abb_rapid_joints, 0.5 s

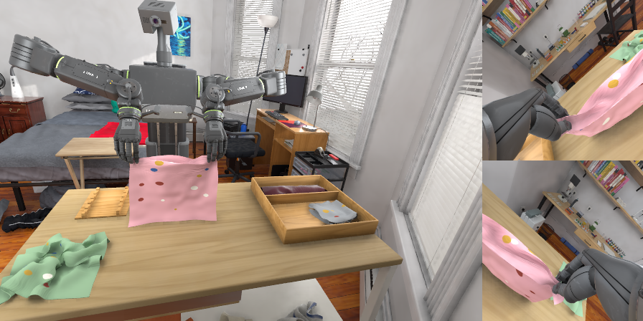R joints 111 34 -113 117 61 -69 92, 513 -77 215, 1 0 -100, 100 0 1, 0, tips 13 31 104, 18 43 106, 3 44 106, -11 38 102, -23 40 92. L joints 106 48 -108 121 59 -70 81, 513 146 215, 0 0 -100, -100 0 0, 0, tips 14 -35 103, 19 -47 106, 5 -43 104, -11 -39 102, -23 -40 92. Torso joints 728. Base. Camera 1227 36 499, -89 27 -37, 25 96 8
T_ROB_R: MoveAbsJ [110.8,33.7,-113.0,117.1,61.2,-69.3,91.6], vmax, fine, tool0;
T_ROB_R: g_MoveTo 0.0;
T_ROB_R: Set_thumb [13.4,31.2,104.2];
T_ROB_R: Set_index [18.1,42.6,105.7];
T_ROB_R: Set_middle [3.2,43.6,106.4];
T_ROB_R: Set_ring [-10.8,38.3,102.4];
T_ROB_R: Set_little [-23.5,39.9,91.9];
T_ROB_L: MoveAbsJ [106.2,47.9,-108.0,120.7,59.3,-70.0,80.6], vmax, fine, tool0;
T_ROB_L: g_MoveTo 0.0;
T_ROB_L: Set_thumb [14.1,-35.4,103.1];
T_ROB_L: Set_index [18.7,-46.7,106.2];
T_ROB_L: Set_middle [5.3,-43.4,104.5];
T_ROB_L: Set_ring [-11.0,-39.3,101.9];
T_ROB_L: Set_little [-23.0,-40.1,92.0];
Set_torso [727.7];
Set_base [0.0,0.0,0.0];

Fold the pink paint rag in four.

T_ROB_R: MoveAbsJ [118.8,33.0,-114.3,119.6,68.2,-69.1,92.1], vmax, fine, tool0;
T_ROB_R: Set_thumb [18.9,70.4,79.4];
T_ROB_R: Set_index [14.4,17.5,91.6];
T_ROB_R: Set_middle [4.5,29.2,98.1];
T_ROB_R: Set_ring [-10.8,38.2,102.4];
T_ROB_L: MoveAbsJ [113.7,49.7,-109.2,123.7,65.5,-71.3,79.7], vmax, fine, tool0;
T_ROB_L: Set_thumb [18.8,-70.2,79.5];
T_ROB_L: Set_index [15.4,-21.5,92.9];
T_ROB_L: Set_middle [4.1,-33.8,98.8];
T_ROB_L: Set_ring [-10.9,-39.8,101.7];
T_ROB_L: Set_little [-22.8,-40.6,91.9];
Set_base [0.0,0.1,0.0];
